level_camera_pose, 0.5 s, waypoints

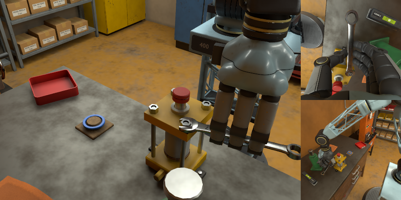R 153 327 356, -3 100 -7, -40 -8 -91, 12, tips 0 -20 175, 30 14 177, 0 15 177, -30 16 177. Base. Camera 1398, 0 58 81, 100 0 0
R538582339497600493460492409012t500500500i500500500m500500500r500500500 B500500500

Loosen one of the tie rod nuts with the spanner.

R539582347499600493489493401000t500519492i500488495m500489495r500488495
